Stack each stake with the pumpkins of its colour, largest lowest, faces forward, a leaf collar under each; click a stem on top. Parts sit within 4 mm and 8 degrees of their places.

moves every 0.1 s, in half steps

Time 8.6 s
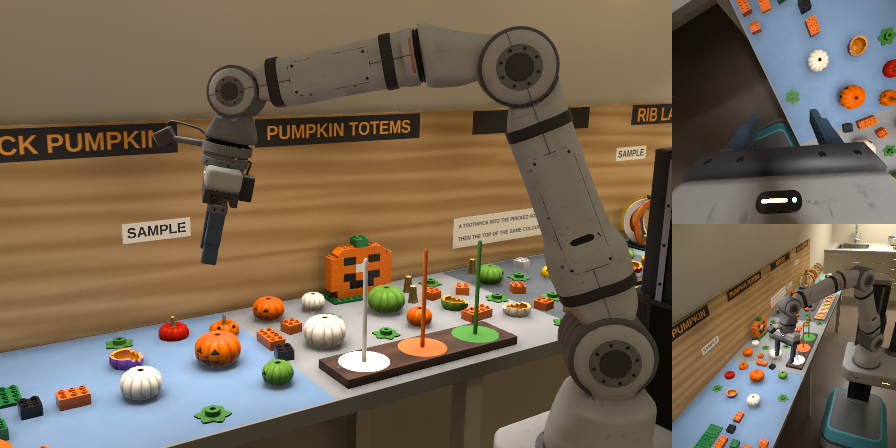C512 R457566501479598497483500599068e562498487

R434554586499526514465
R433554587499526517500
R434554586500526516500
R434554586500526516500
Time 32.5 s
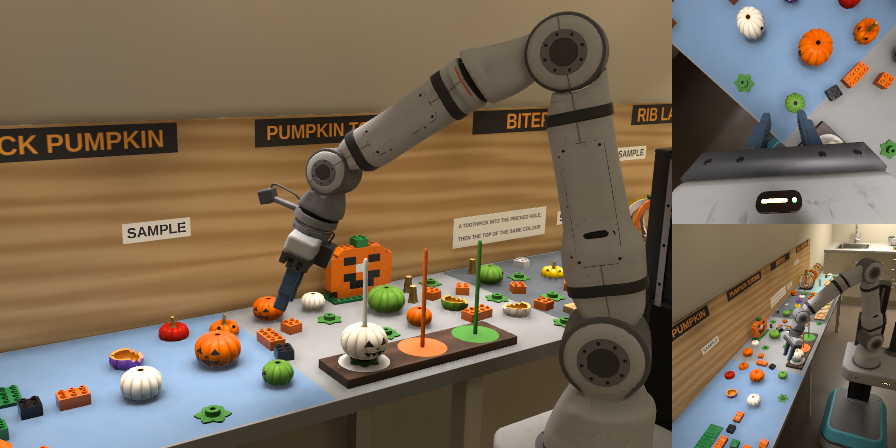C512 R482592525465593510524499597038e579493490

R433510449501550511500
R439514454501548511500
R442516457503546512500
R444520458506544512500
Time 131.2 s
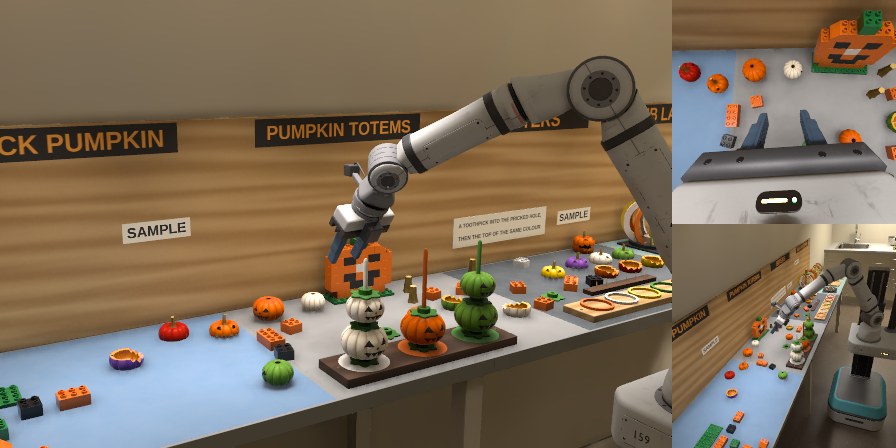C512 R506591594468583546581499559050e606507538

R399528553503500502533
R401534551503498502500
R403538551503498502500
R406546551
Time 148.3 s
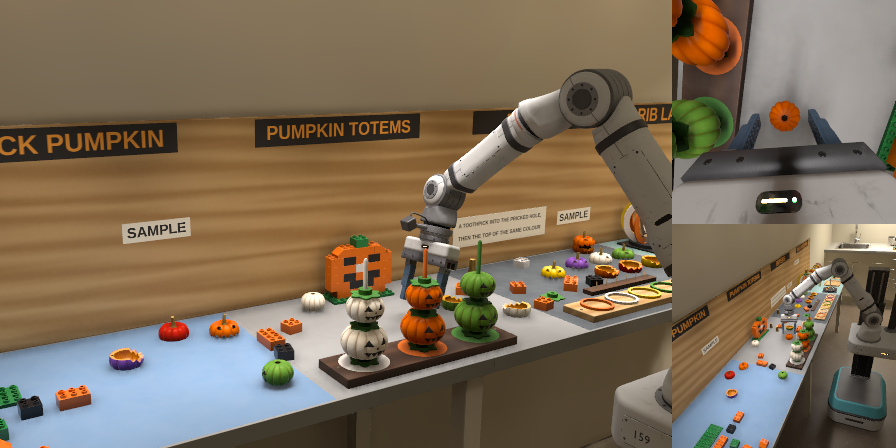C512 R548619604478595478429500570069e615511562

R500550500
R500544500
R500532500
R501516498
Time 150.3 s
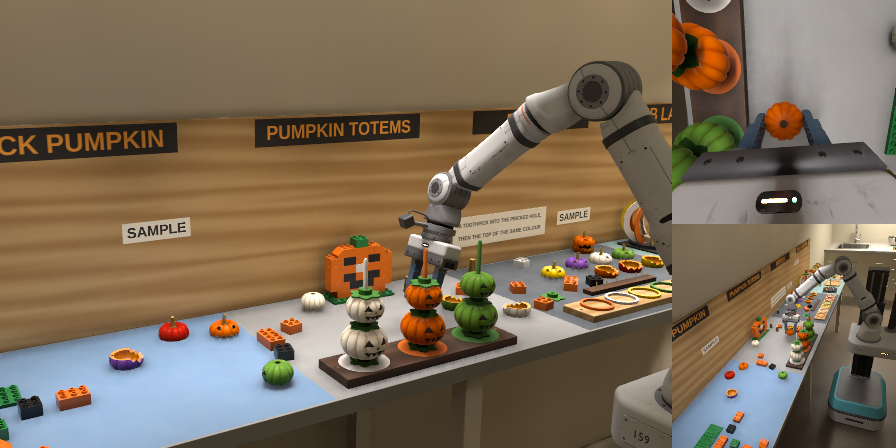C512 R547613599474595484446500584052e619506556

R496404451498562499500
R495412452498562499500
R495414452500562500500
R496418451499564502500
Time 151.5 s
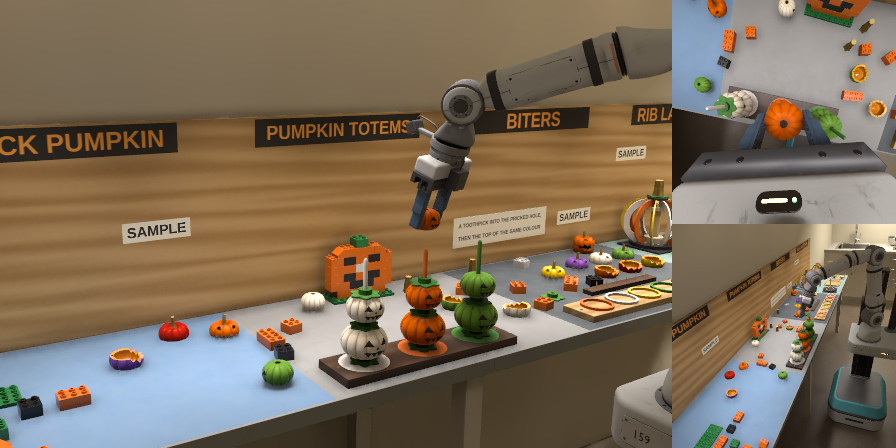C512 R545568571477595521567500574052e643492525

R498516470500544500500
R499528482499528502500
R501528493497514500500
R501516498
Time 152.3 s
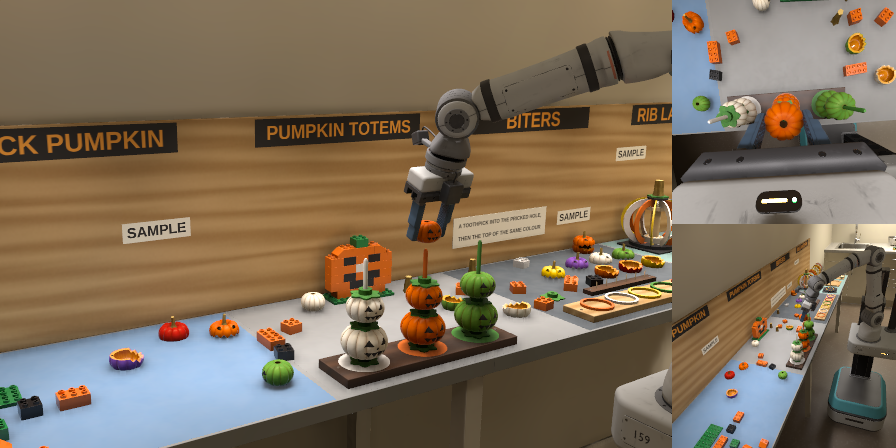C512 R545573565484595527585500552052e641493524

R500520500
R500524500
R499520502
R500524500
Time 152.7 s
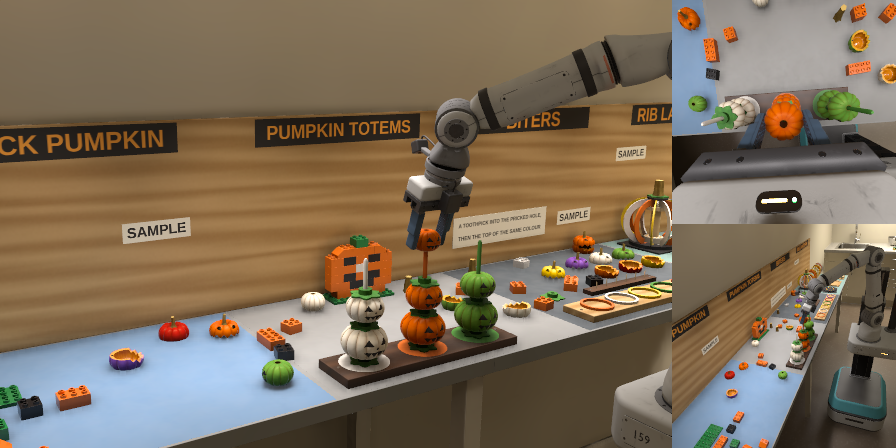C512 R545577565484595527585500552052e639493525

R502532501
R500546500
R500552500
R500544500
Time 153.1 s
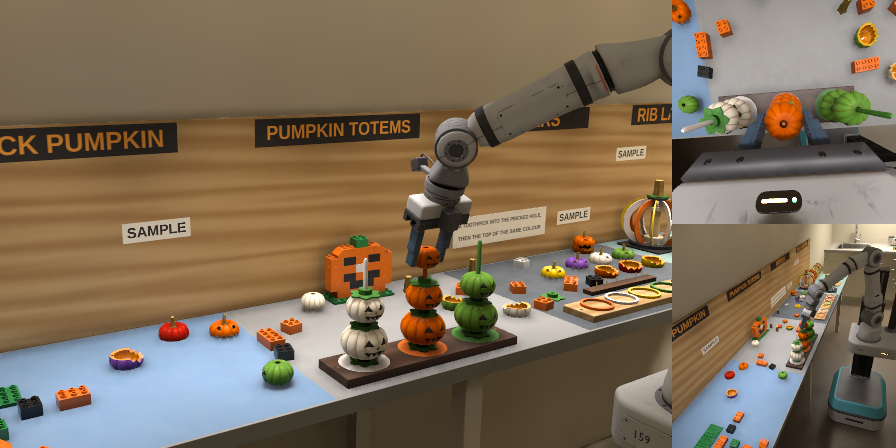C512 R545586565484595527585500552052e636493526

R501524498500500500514
R500510500
hold
hold
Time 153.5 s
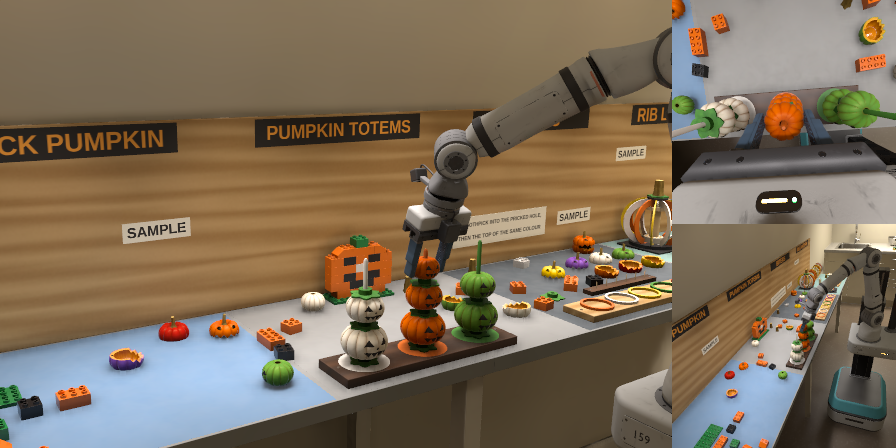C512 R545590565484595527585500552061e635494526

hold
hold
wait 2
R507478495
R512454494500498500500
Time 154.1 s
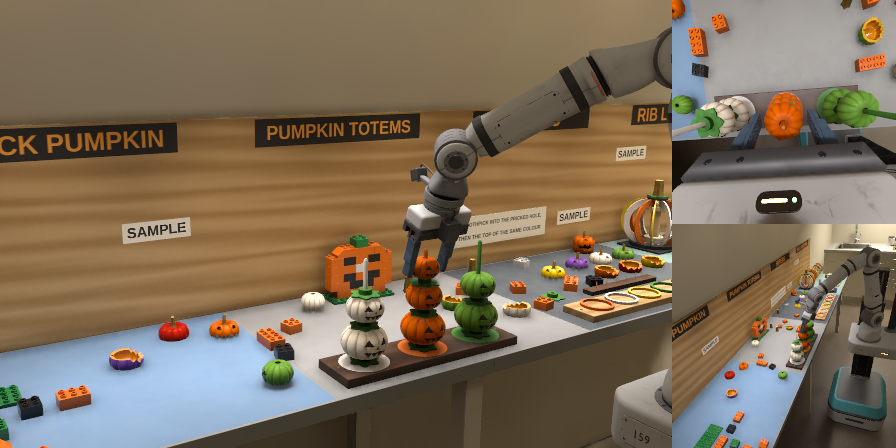C512 R545588565484595527585500552066e636494526

R529428508502496501500
R546420529502492501500
R564438558500490500500
R574468577500490500472
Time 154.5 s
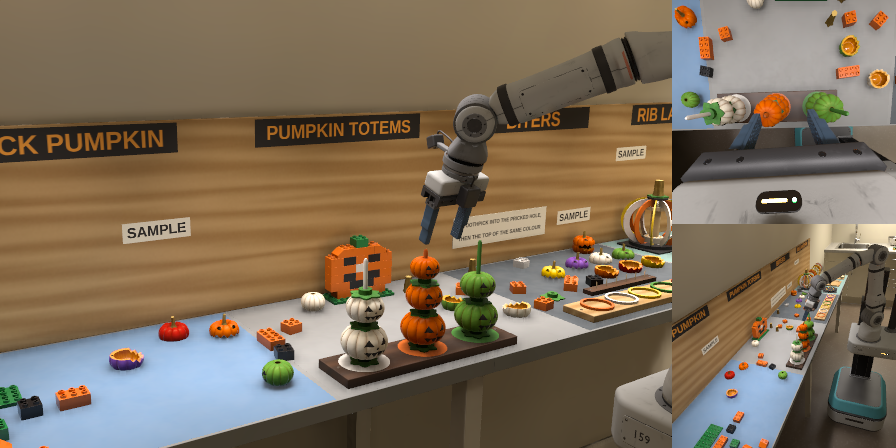C512 R554574570482595526582500557066e648492523

R573502581501492498500
R568520575503496500500
R568536575503498500500
R573544578
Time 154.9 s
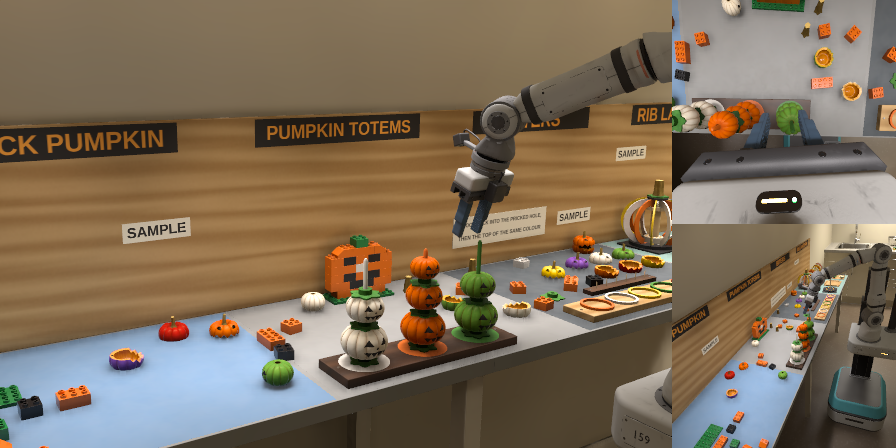C512 R569577587481595526580500560038e653491522

R577546579500498500500
R576546581
R578546582503498500500
R579546583
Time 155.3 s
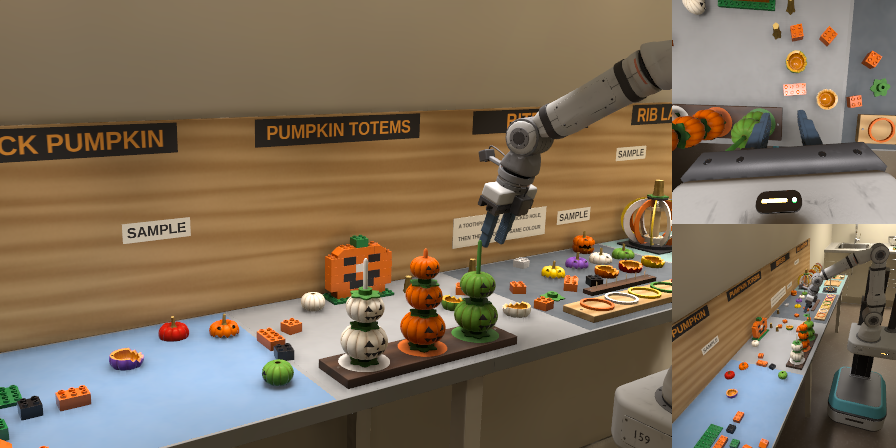C512 R585586603480595526579500561038e653491525

R579546583
R578548582500500500500
R578548582
R578546582503498500500
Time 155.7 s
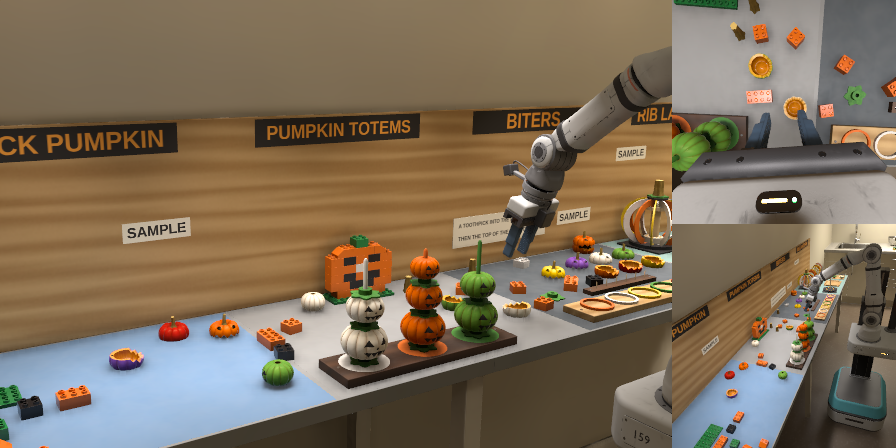C512 R602596620479594525578501562038e650492534

R576546584
R578548582
R578548582501498498500
R576548581
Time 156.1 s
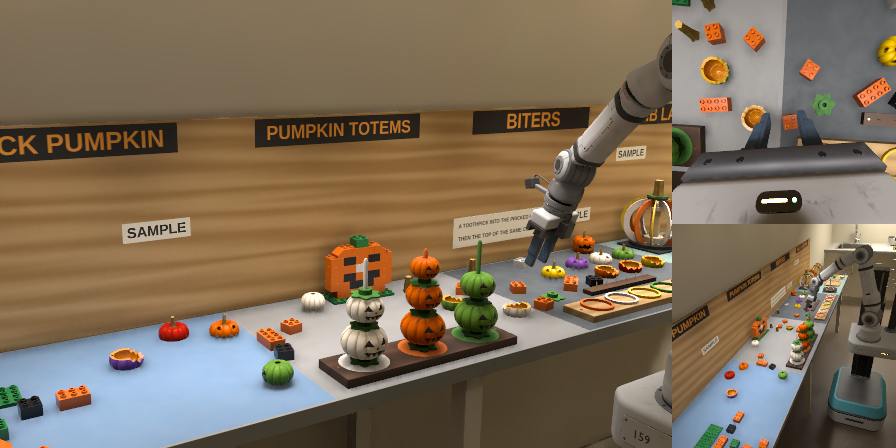C512 R618606638479594526577500563038e650496549

R568542572
R557538560502500501500
R539528541
R521518525
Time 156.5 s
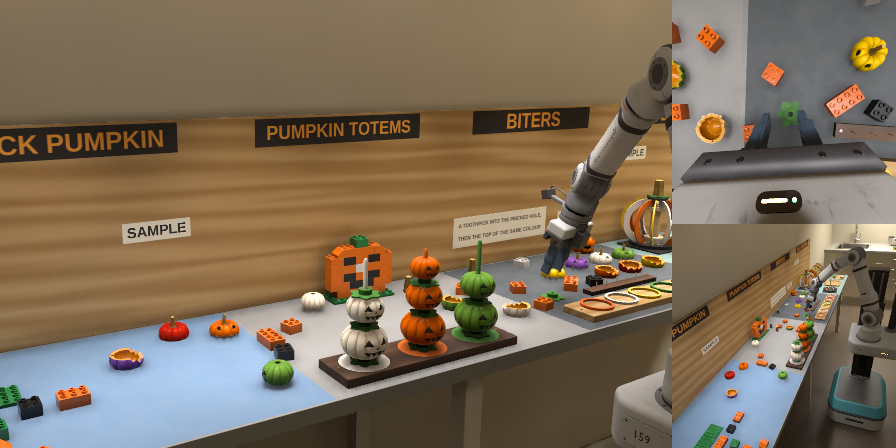C512 R630614650478594526577501564038e652501562

R508508512
hold
hold
R500498497
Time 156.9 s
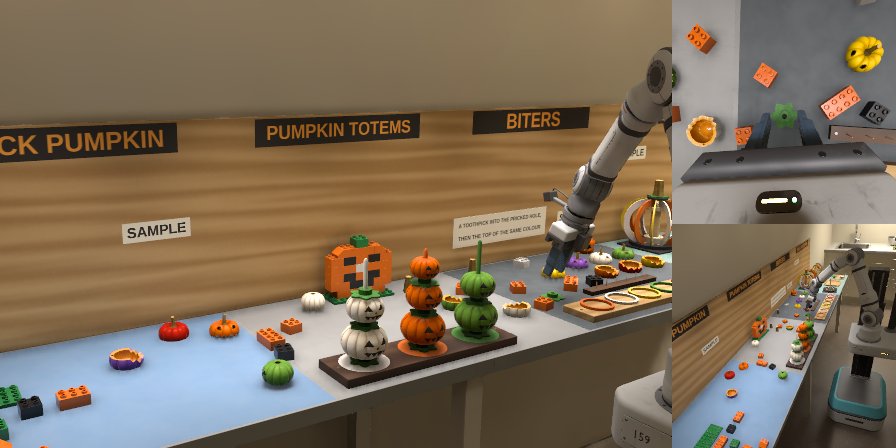C512 R631615652478594527577500564038e652502564

R498502499
R498516499
R498534499
R498548499
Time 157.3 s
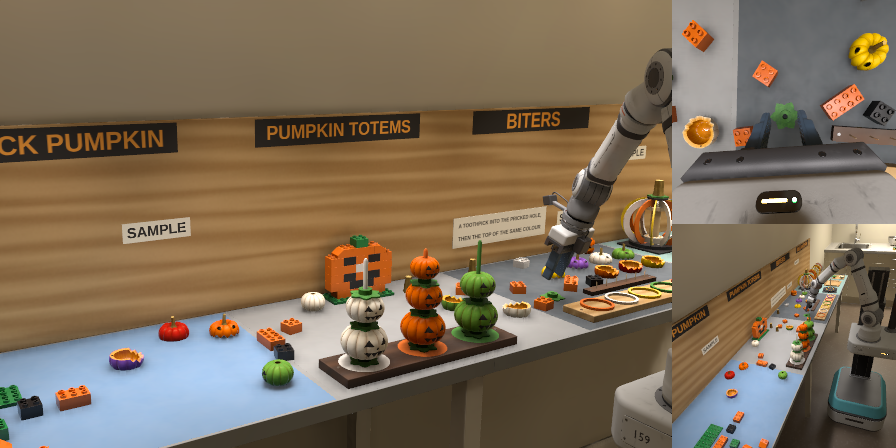C512 R631618652478594527577500564038e652503566

R498552499
R498544499
R500532500
R500516500
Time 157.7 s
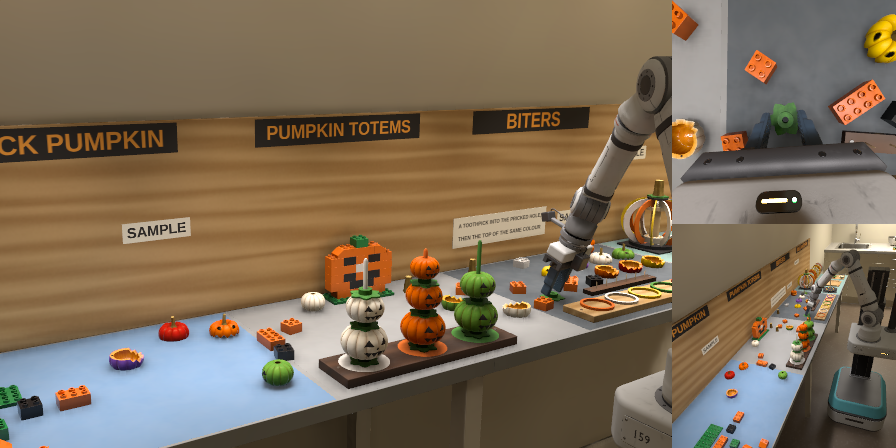C512 R631627651478594527577500564038e651506571

hold
hold
R500500500498500499482
hold
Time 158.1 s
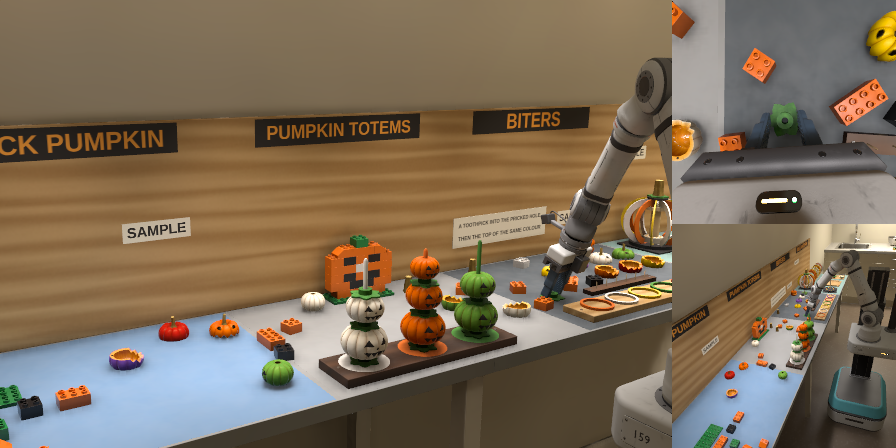C512 R631628652478594526577500564038e651506572

hold
hold
hold
hold
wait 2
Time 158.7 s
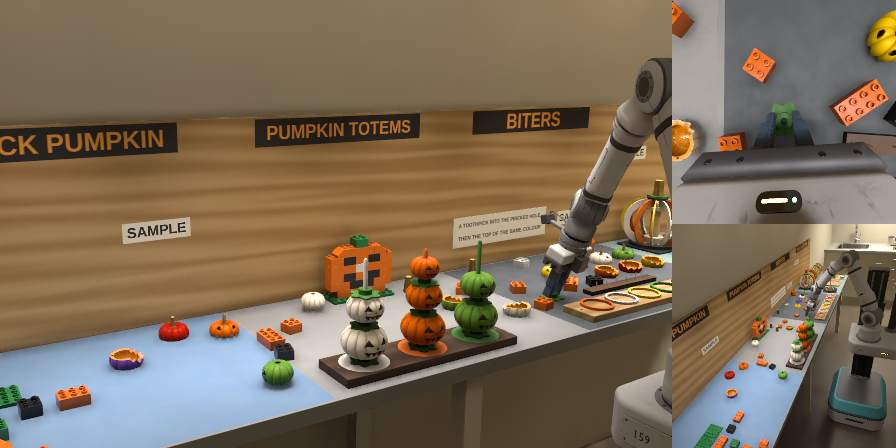C512 R631628652478594526577500564023e651506572

R495478496500500500505
R490454490
R477428474
R464414459500502500500
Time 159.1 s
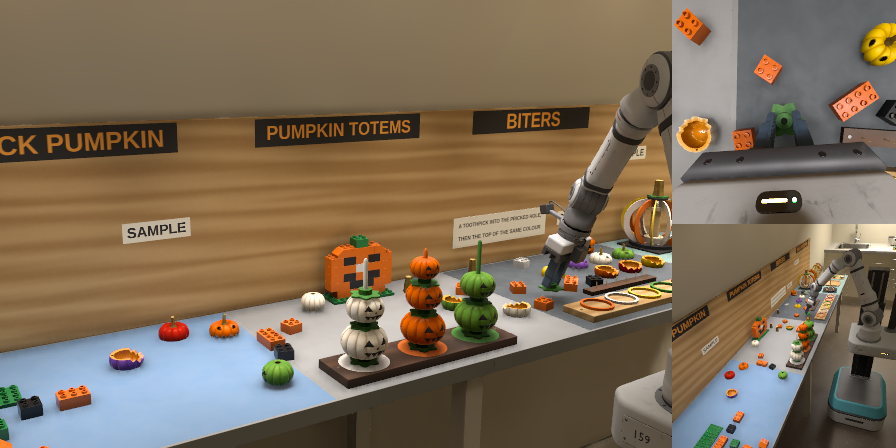C512 R630622650478594526577500564023e651502565

R452408444500504500500
R447412438500504500500
R444420432500504500500
R441422430499506502500
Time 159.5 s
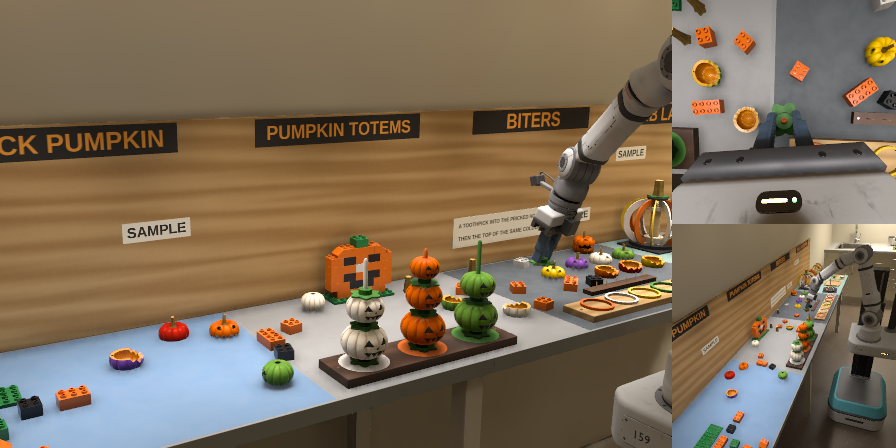C512 R620603638480594527579499562023e650495546

R438426427
R438430427500504500500
R436434426500504500500
R434436422499504502500
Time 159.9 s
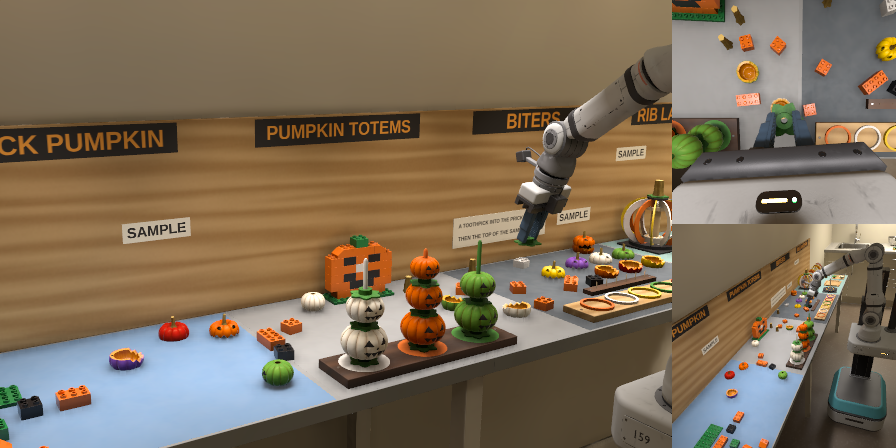C512 R605586621481594529581499558023e653492529

R433442421497504500500
R431444420
R429448418499504502500
R431452417499504502500
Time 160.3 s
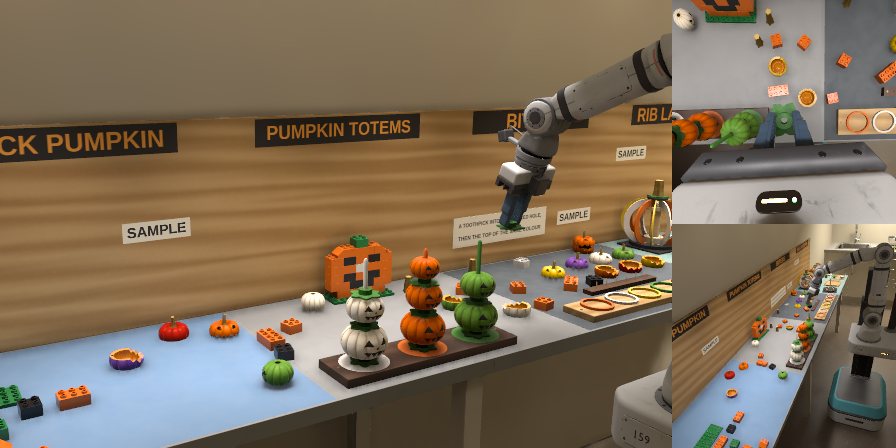C512 R591574604482594529583499556023e658491519

R429458416499504502500
R428468417
R434490425499502502500
R447514438497502500500
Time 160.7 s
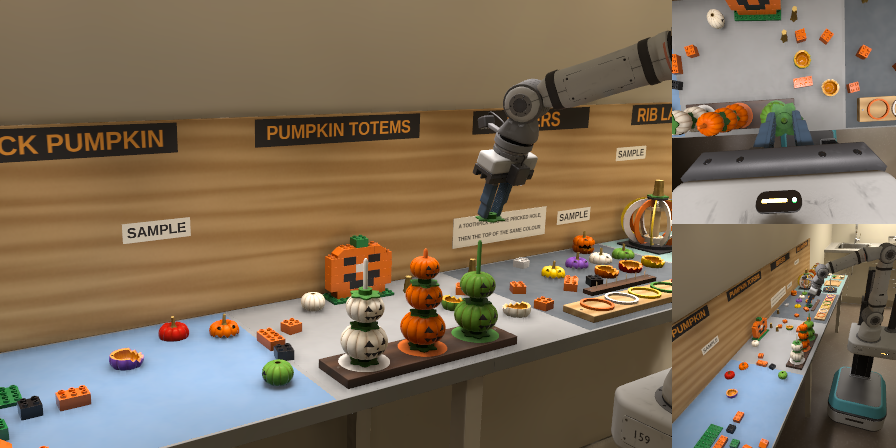C512 R579568589482594530584499554023e661491517

R466528463498502499500
R485526483
R497516495
R498506499499500502500
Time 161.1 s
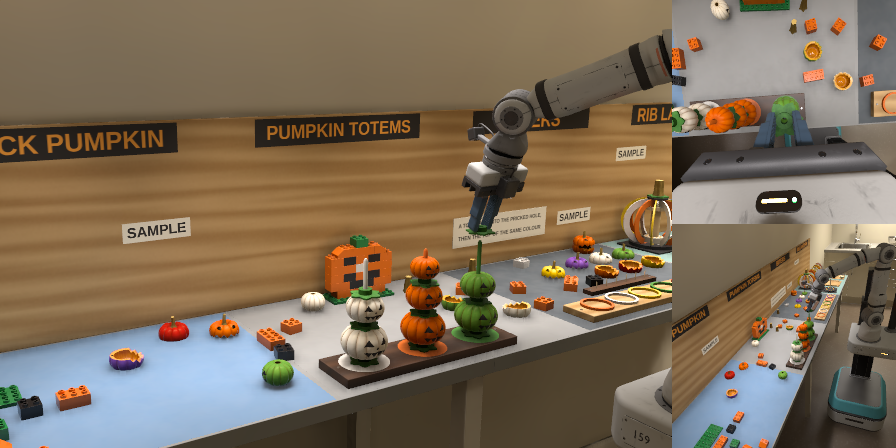C512 R573573582483594529585499552023e659491519

hold
hold
R502510501
R500520503
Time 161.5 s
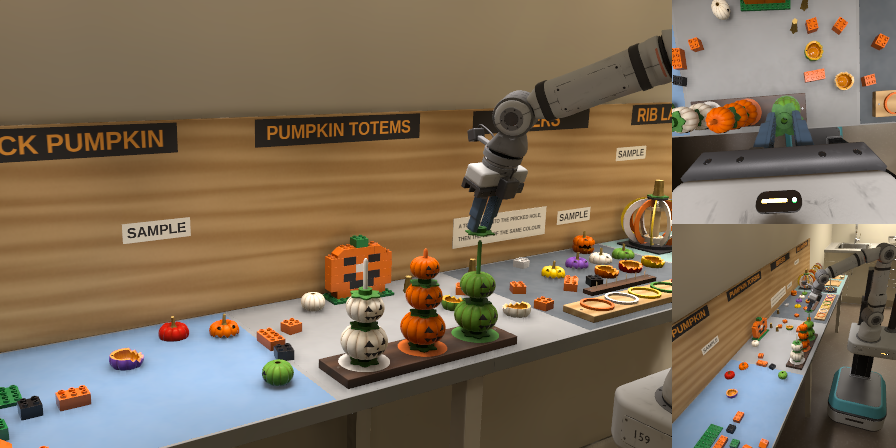C512 R573573582482594529585500552023e659491519

R500524503
R502524501
R500532500
R500544500
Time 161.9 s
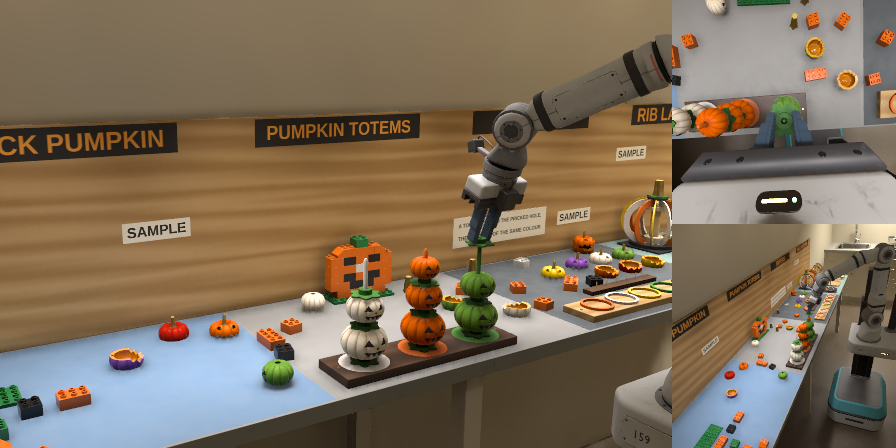C512 R573579582482594529585500552023e657491520

R500556500
R500562500
R500548500
R500530500500500500512
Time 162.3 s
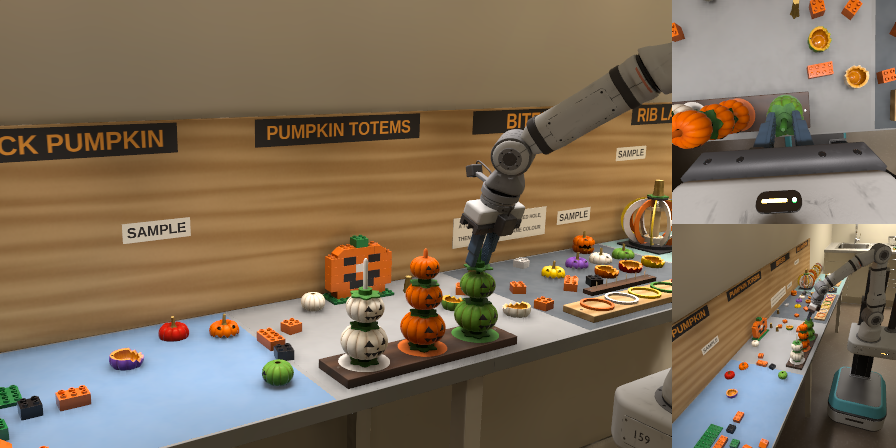C512 R572591583483594529585500552023e652491523

R501512498
hold
hold
hold
